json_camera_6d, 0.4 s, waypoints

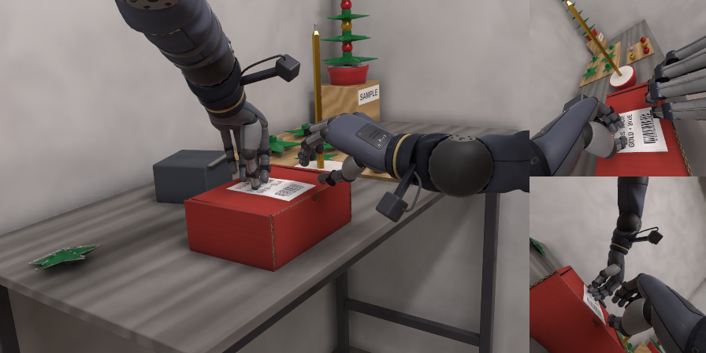R 75 -13 864, -42 37 83, -63 -77 3, 20, tips 15 29 125, 21 64 125, 4 65 125, -12 64 122, -28 67 110. L -11 1 911, 13 95 27, -24 29 -93, 14, tips 15 -32 124, 21 -62 126, 4 -60 125, -12 -62 121, -28 -64 110. Base. Camera 1148, -6 -96 -28
{"right": {"position": [0.075, -0.013, 0.864], "rotation": [-0.654, 0.515, -0.554, -0.632, -0.774, 0.026], "gripper": 0.020, "thumb": [0.015, 0.029, 0.125], "index": [0.021, 0.064, 0.125], "middle": [0.004, 0.065, 0.125], "ring": [-0.012, 0.064, 0.122], "little": [-0.028, 0.067, 0.110]}, "left": {"position": [-0.011, 0.001, 0.911], "rotation": [0.963, -0.055, -0.265, -0.238, 0.293, -0.926], "gripper": 0.014, "thumb": [0.015, -0.032, 0.124], "index": [0.021, -0.062, 0.126], "middle": [0.004, -0.060, 0.125], "ring": [-0.012, -0.062, 0.121], "little": [-0.028, -0.064, 0.110]}, "base": [0.000, 0.000, 0.000]}

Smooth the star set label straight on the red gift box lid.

{"right": {"position": [0.085, -0.017, 0.865], "rotation": [-0.654, 0.515, -0.553, -0.632, -0.774, 0.027], "gripper": 0.020, "thumb": [0.015, 0.028, 0.125], "index": [0.021, 0.064, 0.125], "middle": [0.004, 0.065, 0.125], "ring": [-0.012, 0.065, 0.122], "little": [-0.028, 0.067, 0.110]}, "left": {"position": [-0.012, 0.007, 0.911], "rotation": [0.962, -0.058, -0.266, -0.239, 0.284, -0.929], "gripper": 0.018, "thumb": [0.015, -0.032, 0.124], "index": [0.021, -0.062, 0.125], "middle": [0.004, -0.069, 0.129], "ring": [-0.012, -0.062, 0.121], "little": [-0.027, -0.064, 0.110]}, "base": [0.000, 0.000, 0.000]}
